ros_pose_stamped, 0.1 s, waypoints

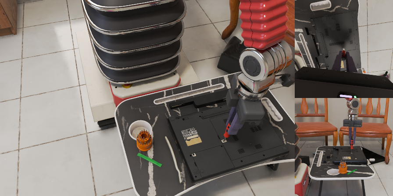R 625 152 378, 0 0 -100, 95 -30 0, 16. Camera 922 -190 1023, -58 17 -79, 29 96 -1
pose: {position: {x: 0.6251, y: 0.1520, z: 0.3781}, orientation: {x: -0.807, y: -0.590, z: -0.002, w: 0.000}}
gripper: {position: 0.0164}

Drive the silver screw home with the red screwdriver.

pose: {position: {x: 0.6231, y: 0.1519, z: 0.3780}, orientation: {x: -0.585, y: -0.811, z: -0.001, w: -0.001}}
gripper: {position: 0.0067}
